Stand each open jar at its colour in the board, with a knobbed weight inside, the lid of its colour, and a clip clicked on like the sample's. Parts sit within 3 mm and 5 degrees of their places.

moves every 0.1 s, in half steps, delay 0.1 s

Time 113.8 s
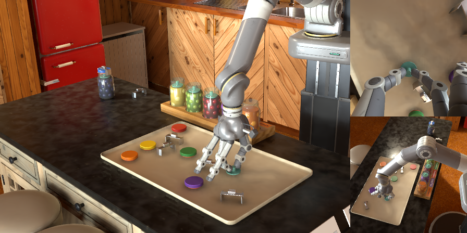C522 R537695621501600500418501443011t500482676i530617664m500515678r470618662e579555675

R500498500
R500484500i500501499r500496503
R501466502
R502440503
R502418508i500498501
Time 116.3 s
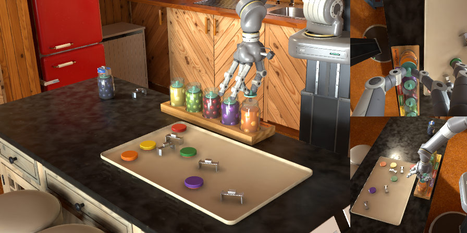C522 R559656689500600499419499441010t500482676i530610668m500516678r470611668e607506722

R500500500502500499500
hold
hold
hold
hold
R501506502
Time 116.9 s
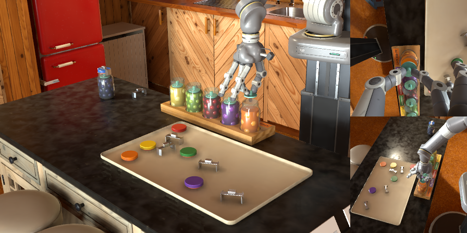C522 R559656689500600500419500441010t500482676i530610668m500516678r470611668e606506722

R501514502
R501518502
R500518500
R500518500
R501518502
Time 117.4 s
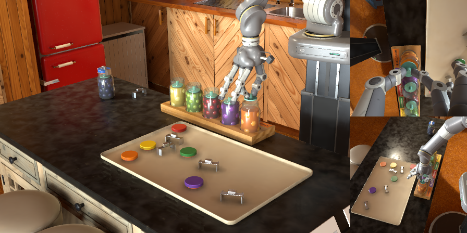C522 R559660690500600500419500441010t500482676i530610668m500516678r470611668e604508720

R500516500
R500514500
R500508500
hold
hold
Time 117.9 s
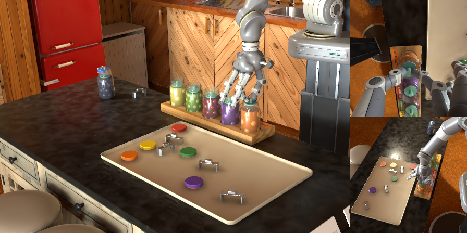C522 R559664690500600500419500441010t500482676i530610668m500516678r470611668e601509718

Rt500503499m500496499
Rt500501500m500499500
Rt500499500m500501500
Rt500497500m500502500
hold
hold
